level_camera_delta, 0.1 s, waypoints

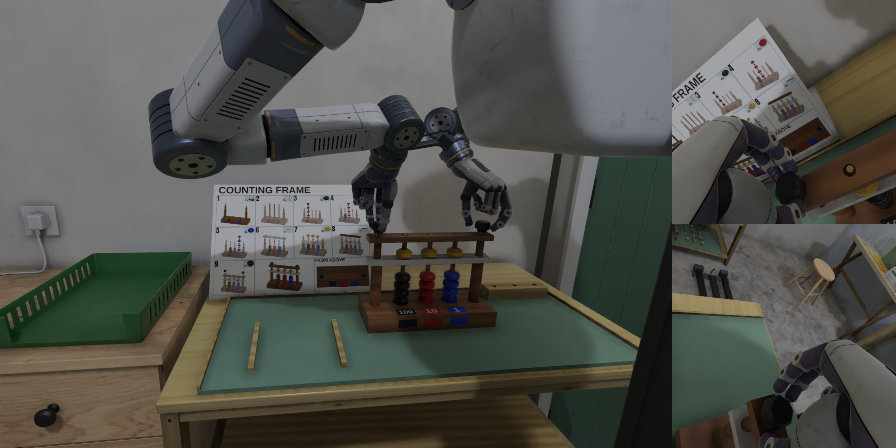R 316 183 753, 0 100 0, 80 0 -59, 38, tips 15 20 124, 24 73 125, 6 73 125, -10 40 66, -22 39 59. L 92 182 722, 0 100 0, 23 0 -97, 22, tips 16 -29 124, 24 -66 125, 6 -66 125, -10 -43 56, -22 -42 51. Base. Camera 411, 0 25 97, 100 -2 0

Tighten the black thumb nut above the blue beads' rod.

R501501499500500500501t500500500m500499500r500500499l500500500 L500502500500500500486t501487496i498506498m500507497r500501500l501500500 B500500500
